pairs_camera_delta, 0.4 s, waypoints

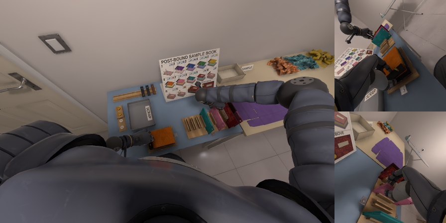R 305 -30 722, 18 48 86, 95 -31 -3, 16, tips 15 31 124, 24 62 125, 6 63 125, -10 40 66, -21 39 59. L -108 175 680, 16 23 96, -95 31 9, 13, tips 15 -27 125, 15 -65 126, 7 -44 68, -10 -41 61, -21 -40 54. Base. Head 13 63. Camera 736, 0 -45 -89

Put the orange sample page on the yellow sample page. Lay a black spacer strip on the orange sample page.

R: position x=+0 y=+0 z=+0 grip=+1 thumb thumb_x=+0 thumb_y=+0 thumb_z=+0 index index_x=+0 index_y=+0 index_z=+0 middle middle_x=+0 middle_y=+0 middle_z=+0 ring ring_x=+0 ring_y=+0 ring_z=+0 little little_x=+1 little_y=+0 little_z=-1 | L: position x=+0 y=+1 z=+1 rotation rx=-0.2 ry=-0.2 rz=+0.1 grip=+9 thumb thumb_x=+0 thumb_y=+5 thumb_z=+0 index index_x=+0 index_y=-9 index_z=+0 middle middle_x=+0 middle_y=+1 middle_z=+4 ring ring_x=+0 ring_y=+1 ring_z=+3 little little_x=+0 little_y=+1 little_z=+4 | base forward=+0 left=+0 turn_left=+0.0
